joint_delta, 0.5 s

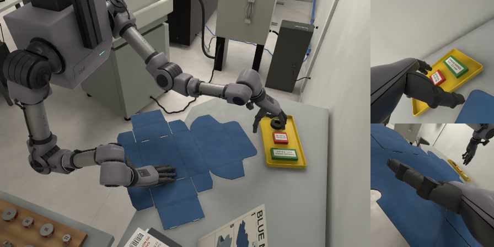R joints -8 12 126 44 -88 -43, 386 -206 779, 5 6 -100, 53 84 7, 96, tips 120 30 46, 30 143 97, 5 156 98, -20 145 98, -44 122 85. L joints 50 -13 52 -24 -69 25, 733 168 886, 0 0 -100, -96 -27 0, 96, tips 59 1 117, 27 -113 121, 5 -114 125, -12 -49 91, -28 -44 81. Torso joints 390. Base. Camera 719 -696 1695, -25 66 -71, 93 37 1

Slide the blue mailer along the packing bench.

R508473487455457485496t500500500i499495506m500493508r500505492l500499500 L496498506499497499500t522496488i502482489m500476489r499487511l498489509 B500500500
